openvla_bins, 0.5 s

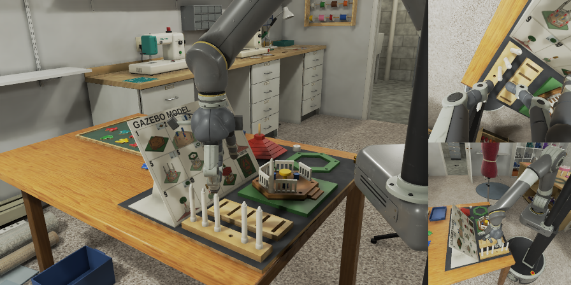R 4 85 853, 4 94 33, 15 -33 93, 24, tips 0 -25 176, 30 125 157, 0 22 178, -30 125 157. Base. Camera 527, -4 -94 -33

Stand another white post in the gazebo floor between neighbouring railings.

128 134 130 128 128 128 40 128 128 128 128 128 128 128 128 128 128 128 128 128 128 128
